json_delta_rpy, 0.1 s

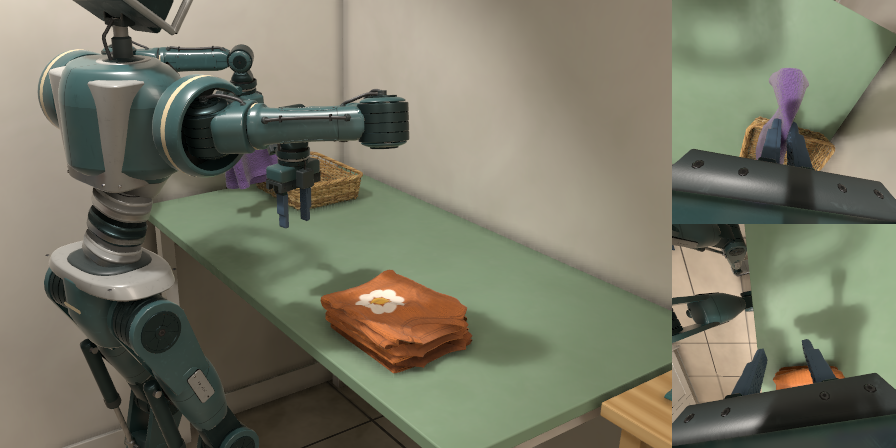R 275 -200 982, 0 0 -100, 100 -1 0, 50. L 526 242 1028, 9 5 -99, 12 99 6, 10. Base. Camera -793 -1355 1579, 67 65 -36, 69 -72 -1

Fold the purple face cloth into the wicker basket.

{"left": {"position": {"x": 7.4, "y": 10.8, "z": 1.6}, "rotation": {"roll": 0.1, "pitch": -0.5, "yaw": 0.6}, "grip": 0.05}}
